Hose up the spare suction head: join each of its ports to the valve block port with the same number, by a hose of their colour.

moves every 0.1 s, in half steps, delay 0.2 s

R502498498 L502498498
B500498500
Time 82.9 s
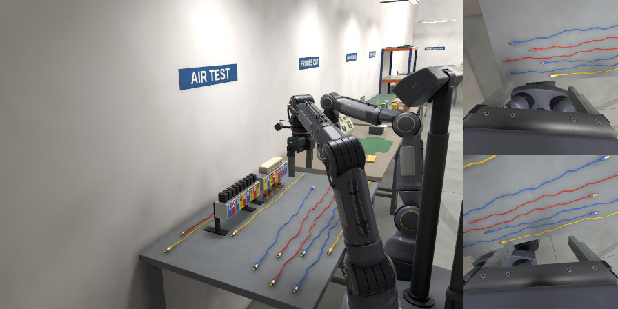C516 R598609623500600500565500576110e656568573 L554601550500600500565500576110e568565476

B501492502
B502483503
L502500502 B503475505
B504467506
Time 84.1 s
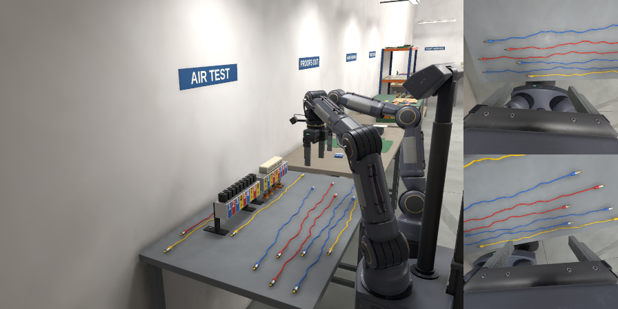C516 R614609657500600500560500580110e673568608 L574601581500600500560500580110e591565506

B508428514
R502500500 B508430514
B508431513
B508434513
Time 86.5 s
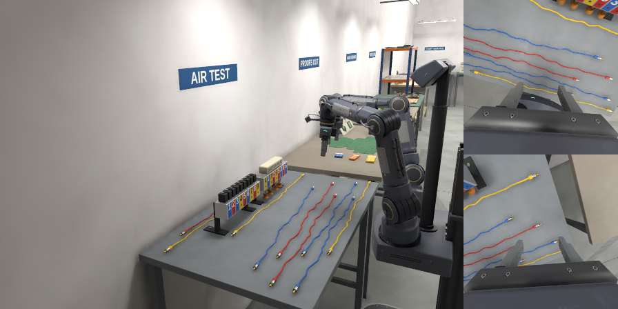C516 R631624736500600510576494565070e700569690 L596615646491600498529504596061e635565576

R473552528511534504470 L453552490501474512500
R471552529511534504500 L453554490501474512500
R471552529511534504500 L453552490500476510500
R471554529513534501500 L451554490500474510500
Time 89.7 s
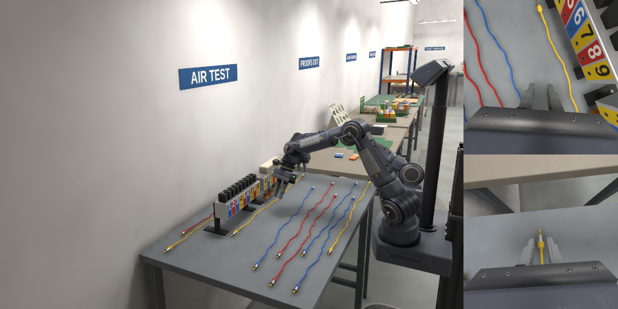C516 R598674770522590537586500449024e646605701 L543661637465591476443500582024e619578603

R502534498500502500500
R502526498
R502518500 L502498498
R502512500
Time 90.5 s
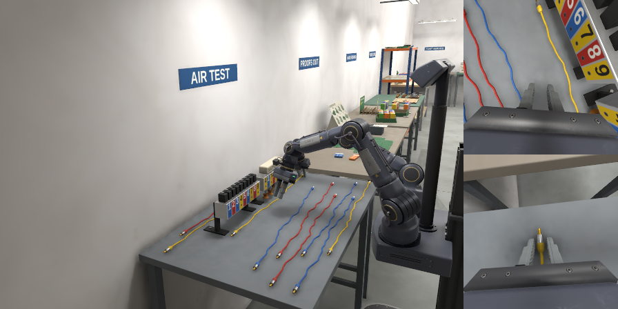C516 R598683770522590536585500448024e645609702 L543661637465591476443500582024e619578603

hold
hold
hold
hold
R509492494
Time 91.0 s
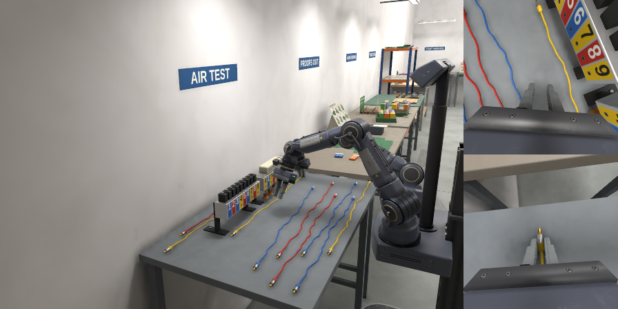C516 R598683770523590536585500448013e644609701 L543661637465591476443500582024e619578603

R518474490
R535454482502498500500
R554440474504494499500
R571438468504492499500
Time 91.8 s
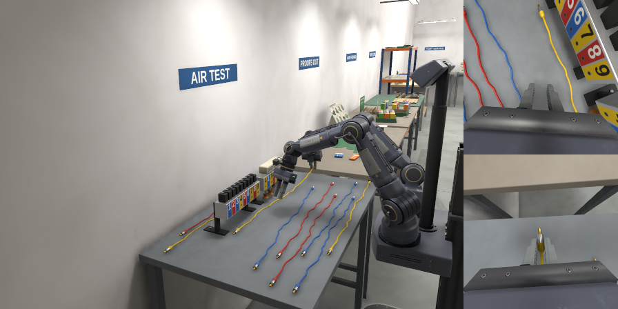C516 R615668762521589542589501454013e658587693 L543661637465591476443500582024e619578603

R583444466507488496500
R583444466507488496500
R582444464505490497500
R583444466505490497500
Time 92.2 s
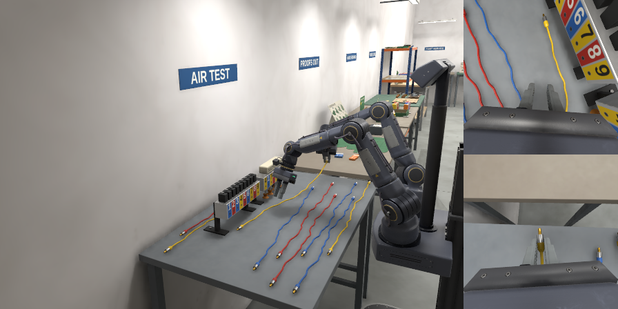C516 R633656755518586548592502462013e677572685 L543661637465591476443500582024e619578603

R583442466507490496500
R583442466507490496500
R583444466507490496500
R585442465505490497500
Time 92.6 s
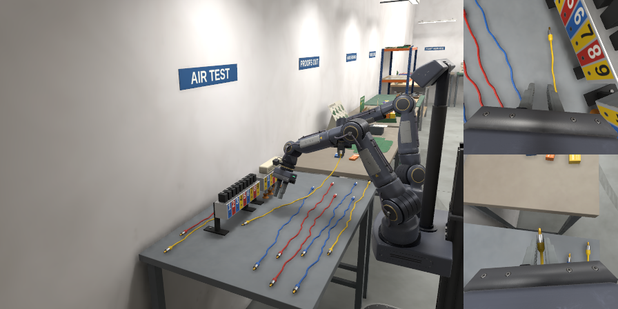C516 R651644748515583553595502470013e703566682 L543661637465591476443500582024e619578603

R583442466505490495500
R584442464507490494500
R582444464507490496500
R572448464505488497500
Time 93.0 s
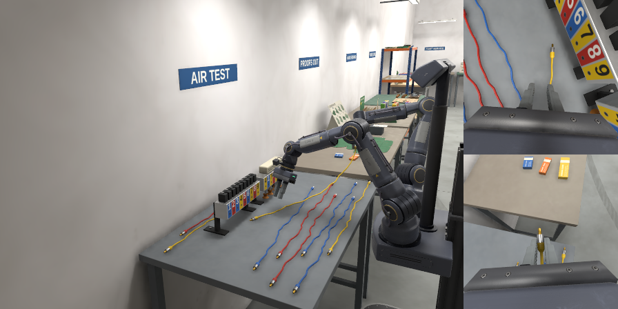C516 R669632741512581558598501478013e734572687 L543661637465591476443500582024e619578604

R550464465502486498500
R510492469493484497500
R467522472487480499500
R446536479485480499500
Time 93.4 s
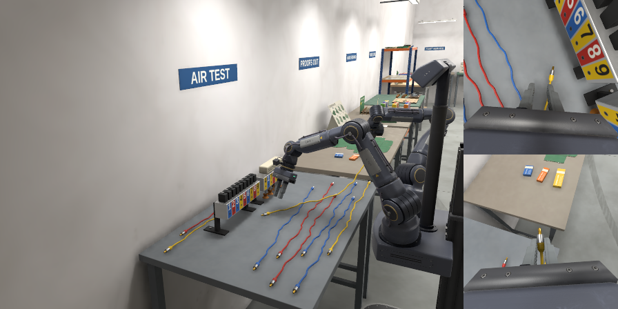C516 R681624734507579561599501489013e754584690 L544661637465591476443500582024e619578604

R453532483488484501500
R471518488490488502500
R488506492
hold
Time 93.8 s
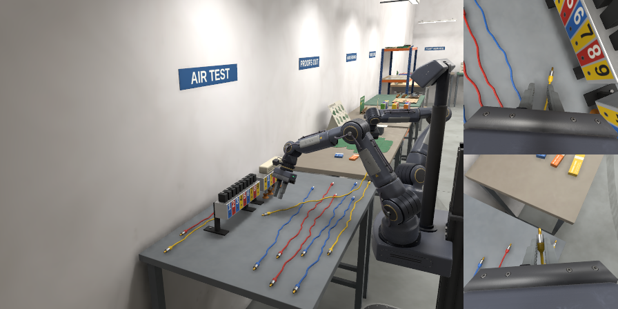C516 R672631730500584554600499502013e750582691 L543661637465591476443500582024e619578604

hold
hold
L489516498500504500500
L476534501500508500500
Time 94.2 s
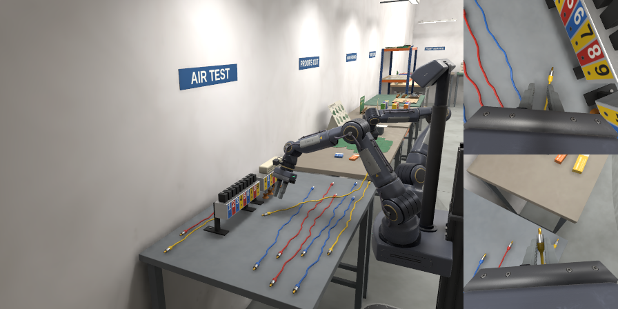C516 R671632730498585552600500503013e749581691 L543661637465591476443500582024e619578604

L464552504500510500500
L458560505500514500500
L460562503500514500500
L466558503500512500500
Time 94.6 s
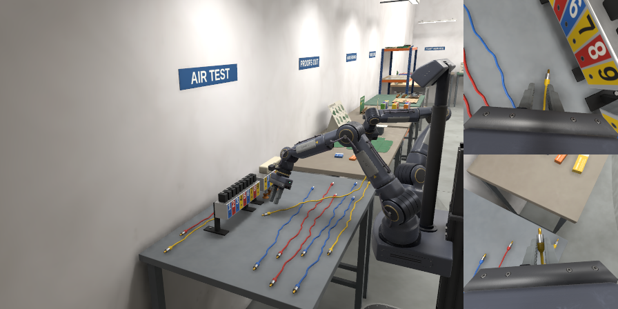C516 R671631730498585552600500503013e750581691 L537670638464591478448500586024e615581606

L482544502
L496532499
L502520498
L502516498
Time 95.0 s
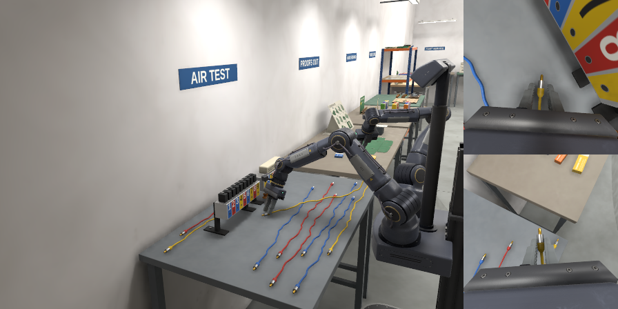C516 R671631730499585553600500503013e750581691 L531681639463591480454501589024e608588609

hold
hold
hold
L502504498502500500476
hold
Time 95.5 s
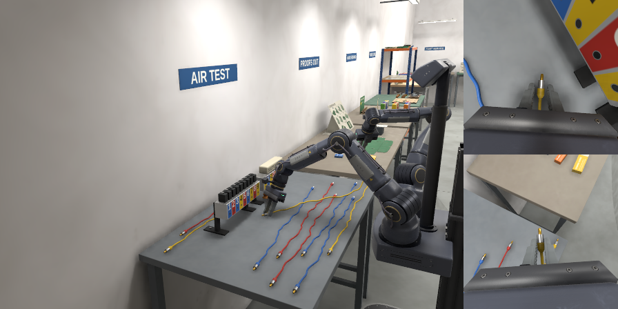C516 R671631730499585553600500503013e749581691 L531683639462591481454500589024e607589610

L502504498500500500500
hold
hold
hold
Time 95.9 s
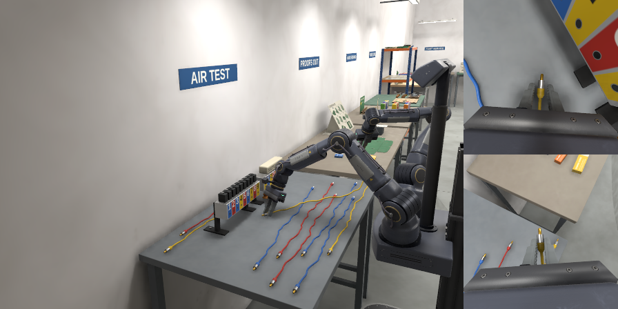C516 R671631730499585553600500503013e749581691 L531683639462591481455500589024e608589610

hold
hold
R490500492500498500500 L500498498
R470504482500492500500 L501484496
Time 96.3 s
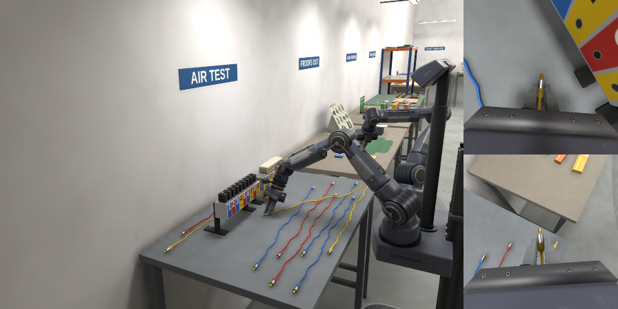C516 R671631730499585553600500503013e749581691 L532683639462591481455500589013e608589610

R443508471500486500500 L501466494500504500500
R422510461498480500500 L503454493500512500500
R408512454498476498500 L503452495500518500500
R404512451498476498500 L503456495500522500500
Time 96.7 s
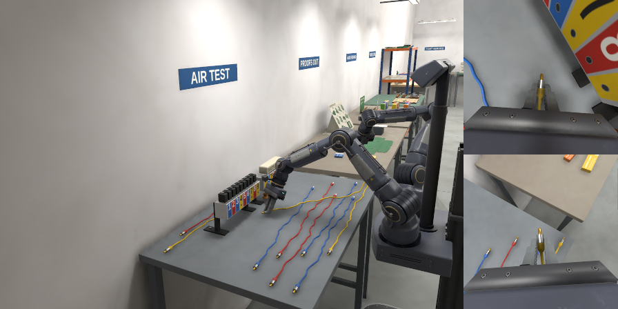C516 R662633726495585552599499510013e744578691 L531679638462591482457500590013e608588609

R399514450498476500500 L503460495500526500500
R402514452496474501500 L503464493500526500500
R402514452496474501500 L501462494500526500500
R404512453498476500500 L503464493500526500500
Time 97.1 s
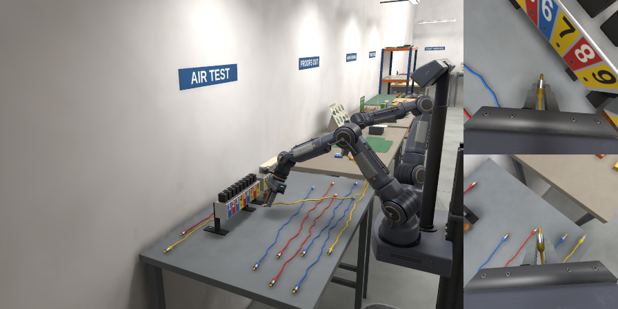C516 R641636716487586549596498528013e727569686 L532670637459591489473500596013e611582602

R402514452498476498500 L503462493500526500500
R402514452496474499500 L503462493500526500500
R402512454496474501500e416496463 L503462495500526500500
R402512454498474500500e417502465 L503462495500526500500
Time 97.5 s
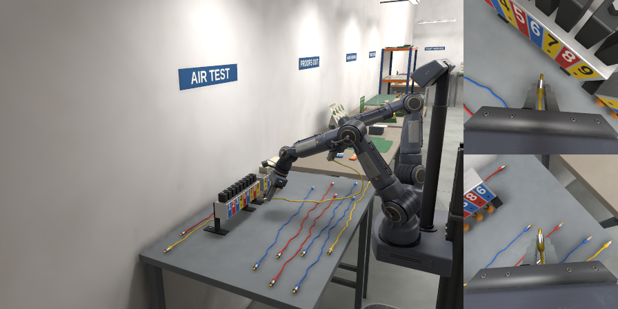C516 R619640705480587544589498545013e708565679 L532662636458590497492500600013e612578594

R402512452498474500500 L503464493500526500500
R402514452498476500500 L502468491500526500500
R404514453498476500500 L499470488500526500500
R404514453498474498500 L497474484500526500500
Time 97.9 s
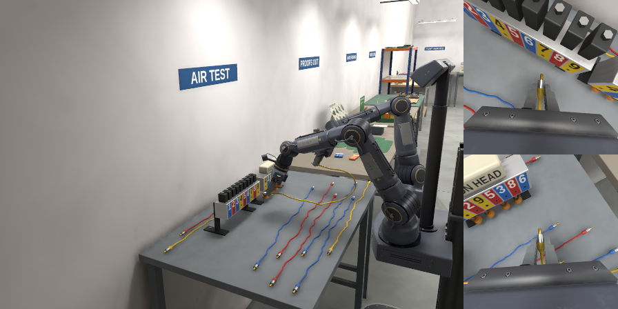C516 R598643695473588538579498561013e690565672 L532655635458590505512500599013e614575586

R404512453496474499500 L492480483502526500500
R406512455496476501500 L490488480502526500500
R404514455498476500500 L483500479500526500500
R407518457498476500500 L479516486500524500500
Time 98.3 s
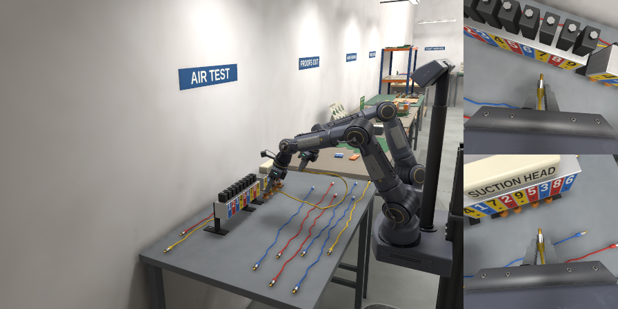C516 R576646685468590530567499575013e673570668 L531650632460590514531500595013e614574578

R416528469498480500500 L475528497500520500500
R430544486498484500500 L477536507500514500500
R449550503498490500500 L480536510500510502500
R468544513 L488530511500508502500
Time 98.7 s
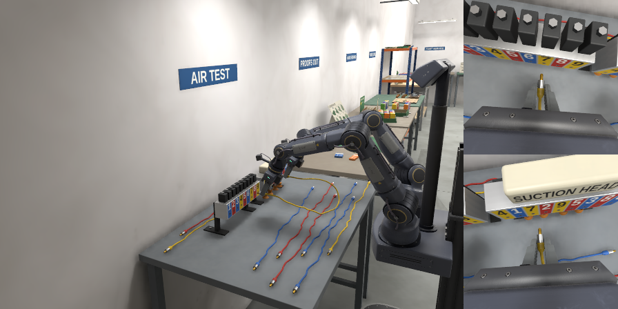C516 R557652677464590524554499584013e656580666 L525654630463591520547499589013e610576575

R484526510500498502500 L493516508
R497510505 L499504504
hold
R504498501500500500500
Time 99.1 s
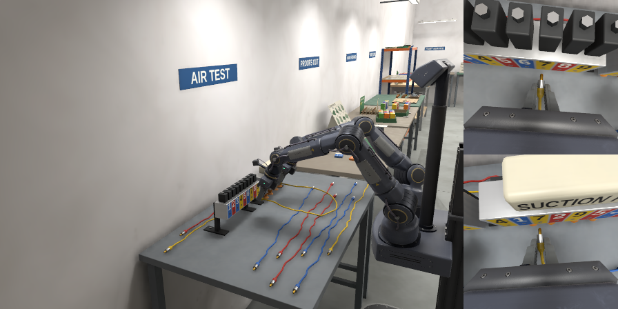C516 R550660678463590522551500586013e648587667 L522660632463590522550500586013e605580576

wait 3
R504498501 L504498501
hold
hold
R502498502
